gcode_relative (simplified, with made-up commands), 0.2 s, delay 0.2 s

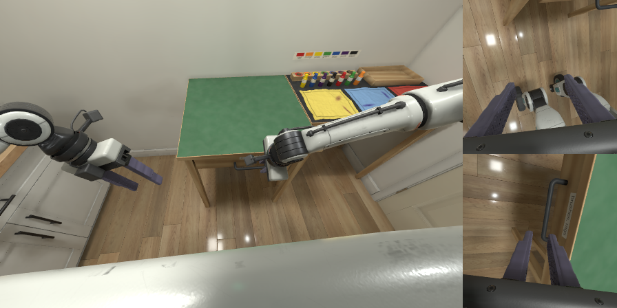R 435 -160 815, 37 -1 -93, 93 -2 37, 25. L 363 228 901, -1 -34 -94, -2 -94 34, 80. Base. Head -6 54. Camera 142 -7 1324, 58 -6 -81, -10 -100 0

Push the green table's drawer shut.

T1 G91 G1 X0.4 Y-0.1 Z0.9
